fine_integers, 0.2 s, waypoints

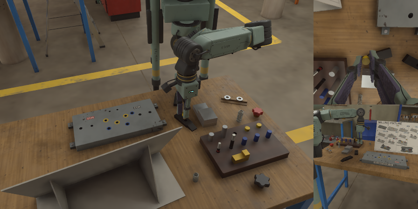R 662 -66 100, 0 0 -100, -97 -25 -1, 16. Base. Camera 1359 -198 731, -76 3 -65, 6 100 -2
66204,-6584,10001,-24819,19179,-36,1602,0,0,0

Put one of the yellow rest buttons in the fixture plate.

64441,-11762,9492,-24842,19218,-68,785,-2,20,-1
